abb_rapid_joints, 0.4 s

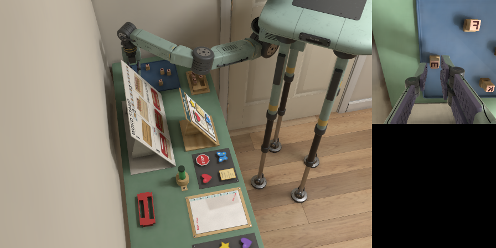R joints -65 104 89 69 78 96 51, 764 308 862, 0 0 -100, -82 -57 0, 21. Torso joints 558. Base. Camera -167 1501 2316, 30 -54 -79, -90 -43 -5
MoveAbsJ [-65.1,103.6,88.6,68.7,77.7,96.2,50.5], vmax, fine, tool0;
g_MoveTo 21.3;
Set_torso [557.8];
Set_base [0.0,0.0,0.0];

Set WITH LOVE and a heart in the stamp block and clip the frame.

MoveAbsJ [-65.6,102.6,89.2,70.1,78.4,94.9,49.9], vmax, fine, tool0;
